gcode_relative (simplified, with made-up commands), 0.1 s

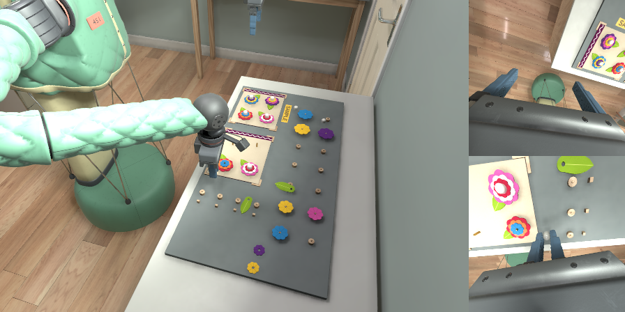R 660 -435 57, 0 0 -100, 6 -100 0, 14. L 668 176 208, 0 0 -100, 0 -100 0, 110. Camera 838 -1006 739, -14 68 -72, 98 21 0

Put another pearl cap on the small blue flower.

T1 G91 G1 X1.5 Y13.8 Z0.5 A0.0 B0.0 C0.0 S0.0
T2 G91 G1 X0.4 Y0.0 Z-0.3
